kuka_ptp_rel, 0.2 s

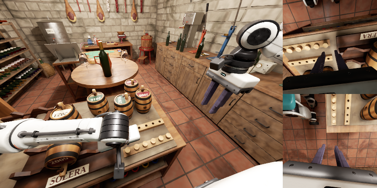R joints 117 86 -93 122 105 -110 -42, 320 -389 269, 0 0 -100, 99 -17 0, 38. L joints 80 11 -91 118 64 -98 -75, 362 -8 112, 30 1 -96, 0 100 1, 38. Torso joints 400. Base. Head -19 39. Camera 151 -28 561, 74 -25 -63, -33 -94 0

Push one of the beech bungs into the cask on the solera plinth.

R: PTP_REL {A1 0.00, A2 -0.01, A3 0.00, A4 0.04, A5 0.01, A6 0.01, A7 0.06}
L: PTP_REL {A1 -1.82, A2 -2.69, A3 -1.56, A4 -3.49, A5 -0.98, A6 1.40, A7 -0.02}
